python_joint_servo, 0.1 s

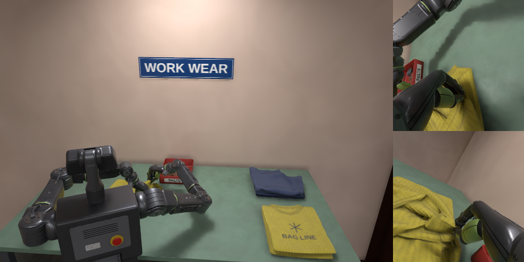R joints 31 57 -18 88 103 -57 -39, 543 -312 65, 23 39 -89, 69 58 44, 0, tips 14 36 124, 21 50 125, 6 49 125, -13 47 122, -28 49 109. L joints 93 -11 -92 82 89 -65 -4, 357 -210 60, 13 24 -96, 8 96 25, 0, tips 14 -44 124, 23 -53 126, 4 -52 126, -13 -47 122, -27 -49 109. Torso joints 333. Base. Camera -948 -14 994, 86 -35 -37, -37 -93 0
right.servo_j([0.547, 0.991, -0.313, 1.535, 1.801, -0.987, -0.675])
right.gripper.move(0.000)
right.move_thumb(0.014, 0.036, 0.124)
right.move_index(0.021, 0.050, 0.125)
right.move_middle(0.006, 0.049, 0.125)
right.move_ring(-0.013, 0.047, 0.122)
right.move_little(-0.028, 0.049, 0.109)
left.servo_j([1.627, -0.194, -1.610, 1.427, 1.548, -1.132, -0.064])
left.gripper.move(0.000)
left.move_thumb(0.014, -0.044, 0.124)
left.move_index(0.023, -0.053, 0.126)
left.move_middle(0.004, -0.052, 0.126)
left.move_ring(-0.013, -0.047, 0.122)
left.move_little(-0.027, -0.049, 0.109)
torso.move(0.333)
base.move(0.000, 0.000, 0.000)

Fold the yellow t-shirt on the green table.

right.servo_j([0.556, 0.990, -0.317, 1.537, 1.796, -0.989, -0.666])
right.move_thumb(0.019, 0.067, 0.110)
right.move_index(0.019, 0.032, 0.117)
right.move_middle(0.005, 0.040, 0.120)
right.move_ring(-0.013, 0.048, 0.122)
right.move_little(-0.028, 0.050, 0.109)
left.servo_j([1.632, -0.184, -1.605, 1.440, 1.550, -1.136, -0.061])
left.move_thumb(0.019, -0.075, 0.108)
left.move_index(0.019, -0.035, 0.118)
left.move_middle(0.005, -0.042, 0.121)
left.move_little(-0.027, -0.050, 0.109)
